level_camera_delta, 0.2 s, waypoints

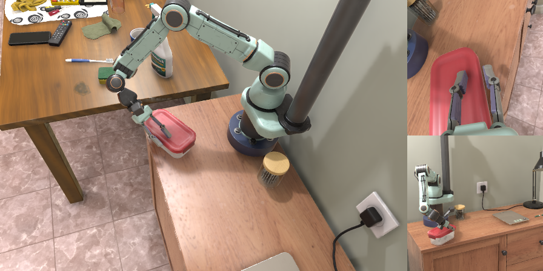R -58 722 538, 66 64 -40, -64 19 -75, 26. Camera 803, 7 79 61, 100 -9 0

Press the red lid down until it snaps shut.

R501490500500500500500
